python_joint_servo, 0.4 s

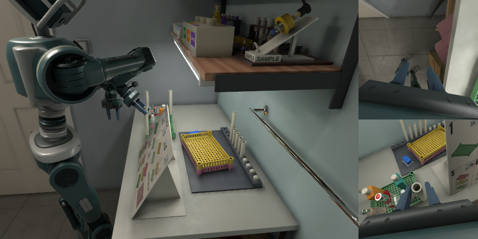R joints 93 -13 -121 91 69 -100 -28, 419 5 184, 52 -52 -68, -71 -71 0, 35. L joints 32 62 -64 117 -125 78 98, 331 270 62, 0 0 -100, 70 -71 0, 46. Torso joints 502. Base. Camera -89 -990 670, 53 73 -44, 81 -59 0
right.servo_j([1.621, -0.231, -2.109, 1.587, 1.211, -1.741, -0.481])
right.gripper.move(0.035)
left.servo_j([0.554, 1.076, -1.116, 2.049, -2.185, 1.363, 1.710])
left.gripper.move(0.046)
torso.move(0.502)
base.move(0.000, 0.000, 0.000)

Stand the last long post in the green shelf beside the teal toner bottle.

right.servo_j([1.671, -0.241, -2.069, 1.616, 1.261, -1.770, -0.477])
left.servo_j([0.552, 1.074, -1.117, 2.046, -2.188, 1.360, 1.710])
torso.move(0.503)
